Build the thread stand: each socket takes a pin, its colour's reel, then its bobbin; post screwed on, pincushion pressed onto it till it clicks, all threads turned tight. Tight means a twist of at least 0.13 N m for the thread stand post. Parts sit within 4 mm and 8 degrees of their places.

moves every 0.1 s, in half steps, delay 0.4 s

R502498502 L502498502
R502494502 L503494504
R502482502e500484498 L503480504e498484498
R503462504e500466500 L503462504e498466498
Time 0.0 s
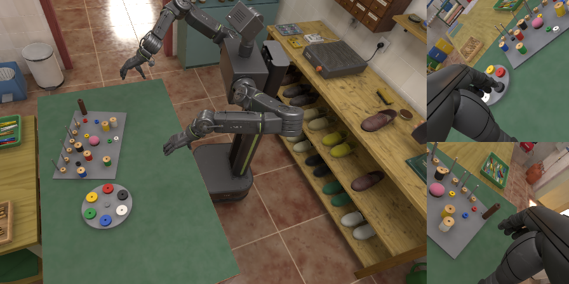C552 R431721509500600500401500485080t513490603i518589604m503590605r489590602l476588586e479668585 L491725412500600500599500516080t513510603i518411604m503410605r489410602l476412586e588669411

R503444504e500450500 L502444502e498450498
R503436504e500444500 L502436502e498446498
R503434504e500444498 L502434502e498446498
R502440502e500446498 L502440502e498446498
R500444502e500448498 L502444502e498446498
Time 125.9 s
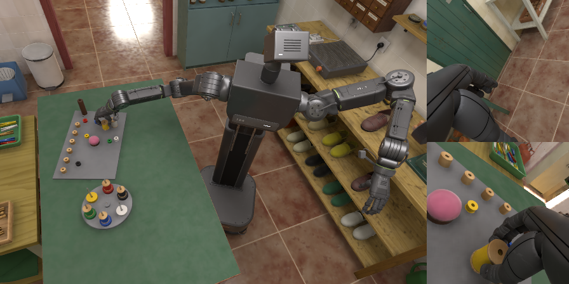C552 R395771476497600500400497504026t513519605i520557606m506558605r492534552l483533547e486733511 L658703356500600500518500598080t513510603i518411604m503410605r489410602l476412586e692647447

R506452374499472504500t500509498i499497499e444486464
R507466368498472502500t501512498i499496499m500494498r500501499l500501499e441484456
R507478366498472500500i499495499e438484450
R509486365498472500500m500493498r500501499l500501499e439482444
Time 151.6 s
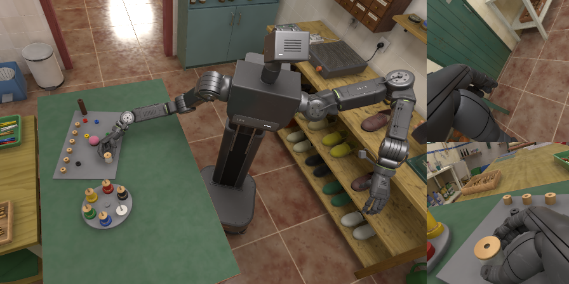C552 R409776430514555418402500482027t512518604i519558605m505558605r491536547l482535543e494747498 L658703356500600500518500598080t513510603i518411604m503410605r489410602l476412586e692647447

Rt500499500i500499500m500499500
Ri500501500m500501500
Rt500499500i500502500m500502500
Rt500498500i500502500m500502500
Rt500497500i500503500m500503500
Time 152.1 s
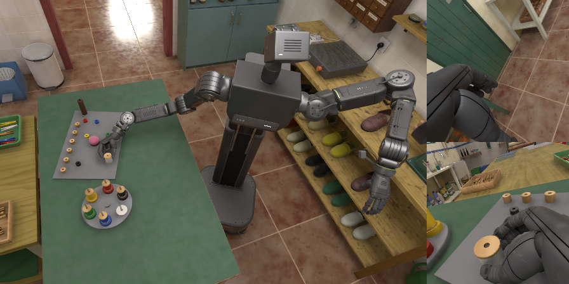C552 R409777430514555418402499482027t513519604i520558605m505558605r491536547l482535543e494747497 L658703356500600500518500598080t513510603i518411604m503410605r489410602l476412586e692647447

Rt500493500i500508500m500508500r500498502l500500501
Rt500495500m500508500r500499503l500499504
Rr500498506
Rl500499502
Rr500500503l500500501
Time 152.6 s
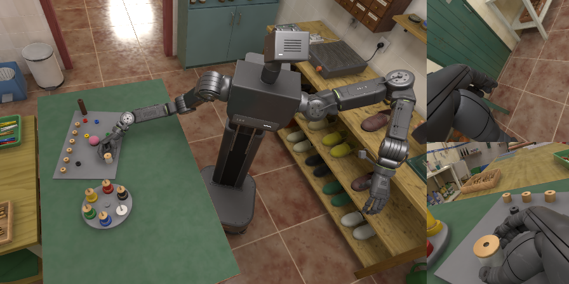C552 R409777430514555418402500482033t513515604i520561605m505561605r491536547l482535543e494747497 L658703356500600500518500598080t513510603i518411604m503410605r489410602l476412586e692647447

Rr500500502l500500501
R500492502r500500502
R500480502l501500501
R500468500502500500500l501500501
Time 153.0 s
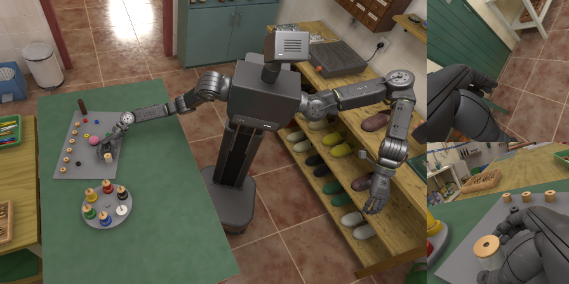C552 R409777430514555418402500482045t513510604i520568605m505569605r491534553l482534547e494747497 L658703356500600500518500598080t513510603i518411604m503410605r489410602l476412586e692647447

R500464500504498501500l500500501
R500468498511496506500l500500501
R500476498520490513500
R500484498527488520500
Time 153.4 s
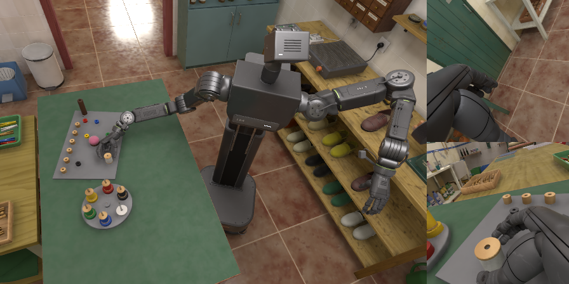C552 R409775430514555418402500482046t513510604i520568605m505569605r491534555l482534548e494747498 L658703356500600500518500598080t513510603i518411604m503410605r489410602l476412586e692647447

R502488498532486524500e477474525
R502490498534484523500e477472524
R501488496536484523500
R501490496534484523500
